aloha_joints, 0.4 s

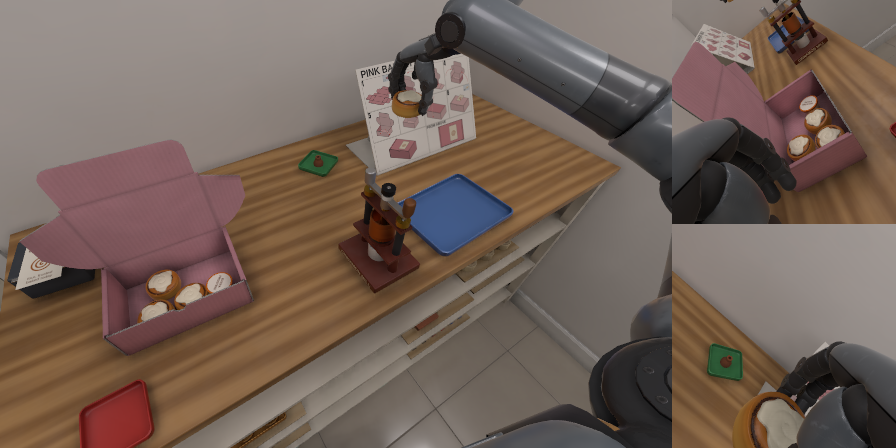R joints 57 77 -40 96 76 -67 17, 670 -342 1175, 6 -6 -100, 96 26 4, 55, tips 17 10 124, 27 83 125, 6 81 125, -13 40 66. L joints 19 96 -16 94 129 -74 -65, 497 439 1077, 0 1 -100, -36 93 1, 32, tips 16 -22 123, 26 -71 124, 6 -70 125, -15 -71 121. Torso joints 712. Base. Head -17 47. Camera 126 -23 1466, 65 -19 -73, -29 -96 0
[0.333, 1.676, -0.280, 1.643, 2.257, -1.299, -1.137, 0.33, 0.016, -0.022, 0.123, 0.026, -0.071, 0.124, 0.006, -0.070, 0.125, -0.015, -0.071, 0.121, 0.996, 1.339, -0.691, 1.682, 1.328, -1.167, 0.289, 0.58, 0.017, 0.010, 0.124, 0.027, 0.083, 0.125, 0.006, 0.081, 0.125, -0.013, 0.040, 0.066, 0.712, 0.000, 0.000, 0.000, -0.290, 0.824]

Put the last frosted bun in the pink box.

[0.332, 1.676, -0.280, 1.643, 2.258, -1.298, -1.137, 0.33, 0.016, -0.022, 0.123, 0.025, -0.070, 0.124, 0.006, -0.070, 0.124, -0.015, -0.071, 0.121, 1.070, 1.233, -0.692, 1.768, 1.368, -1.215, 0.233, 0.56, 0.017, 0.012, 0.124, 0.027, 0.083, 0.125, 0.006, 0.081, 0.125, -0.013, 0.040, 0.066, 0.712, 0.000, 0.000, 0.000, -0.289, 0.824]
